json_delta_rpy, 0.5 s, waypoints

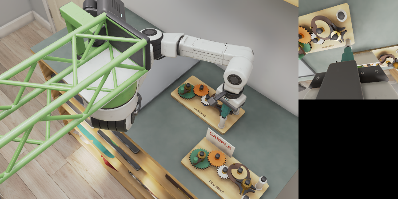R 722 -146 929, 0 0 -100, -3 -100 0, 0. Base. Camera 50 -431 1916, 42 43 -80, 70 -71 -2

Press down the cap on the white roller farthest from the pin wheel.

{"arm": {"position": {"x": 0.0, "y": 0.0, "z": -18.0}, "rotation": {"roll": 0.1, "pitch": -0.4, "yaw": -0.5}}, "base": {"forward": 0.1, "left": 0.0, "turn_left": 0.0}}
